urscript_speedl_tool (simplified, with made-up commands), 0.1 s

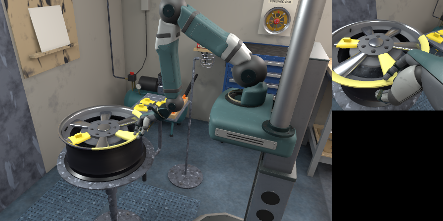R -116 614 935, -50 78 -37, -42 16 89, 15, tips 15 25 124, 17 66 125, 7 43 74. Base. Camera 698, 1 46 89, 100 -2 0

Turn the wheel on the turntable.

speedl(in_tool([-0.058, 0.067, -0.056, -0.17, 0.05, 0.23]), a=5)
rq_move(208)
set_thumb([0.000, 0.000, 0.000])
set_index([0.000, 0.000, 0.000])
set_middle([0.000, 0.000, 0.000])
set_base([0.000, 0.000, 0.00])
